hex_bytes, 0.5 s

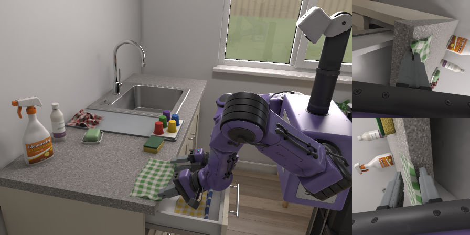R 21 636 956, -93 30 22, 29 95 -7, 30. L -21 632 772, -83 53 19, -52 -85 12, 2. Base. Camera 1555, 2 41 91, 100 -4 0

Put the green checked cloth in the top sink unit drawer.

7F980080280B8037F9EA9800800800800800800FFF800800800
